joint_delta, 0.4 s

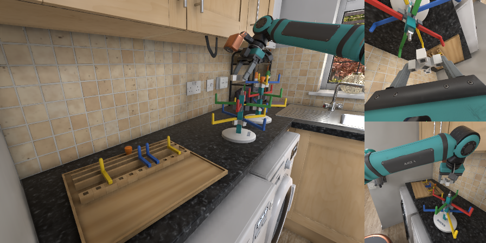R joints 1 8 67 30 99 -75, 726 103 308, 8 50 -86, -99 16 0, 77. Base. Camera 132 698 363, 85 -43 -31, -46 -89 -2

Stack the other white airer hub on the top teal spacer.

R538517495502521442490 B500500500
